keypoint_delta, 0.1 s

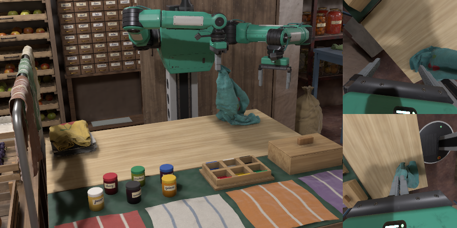R 197 394 1805, -1 100 0, -18 0 98, 4. L 438 465 1735, 0 100 1, -87 0 49, 110. Base. Camera 1462, -1 32 95, 100 4 0

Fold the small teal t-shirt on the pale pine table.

R500483500501500495499500504 L500500500 B500500500
